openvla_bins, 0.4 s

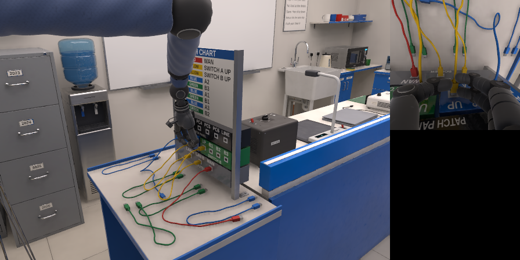R -29 62 1289, 12 82 56, -56 -41 72, 6, tips 0 -17 159, 15 9 162, -15 14 161. Base. Camera 1464, -2 -94 -34

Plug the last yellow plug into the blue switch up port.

128 128 128 128 128 128 0 128 131 126 128 125 126 128 125 127 128 128 128
